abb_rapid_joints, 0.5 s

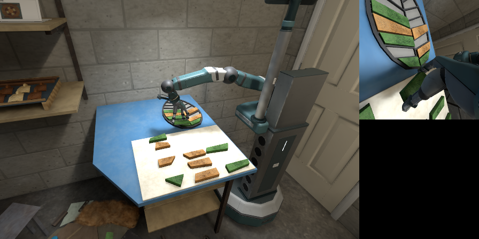R joints -82 63 41 102 139, 135 598 93, -38 11 -92, 40 -87 -27, 93, tips 15 -10 124, 21 95 127, 4 102 125. Torso joints 567. Base. Camera -756 914 711, 79 -28 -54, -32 -95 2
MoveAbsJ [-81.8,63.3,40.8,102.0,139.3], vmax, fine, tool0;
g_MoveTo 93.4;
Set_thumb [14.7,-9.8,123.7];
Set_index [21.3,95.0,127.3];
Set_middle [3.6,102.1,125.0];
Set_torso [566.8];
Set_base [0.0,0.0,0.0];

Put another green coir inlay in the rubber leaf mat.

MoveAbsJ [-79.0,72.5,29.8,114.6,165.2], vmax, fine, tool0;
g_MoveTo 78.8;
Set_thumb [13.7,1.9,126.7];
Set_index [19.7,96.0,126.3];
Set_middle [5.0,93.0,125.4];
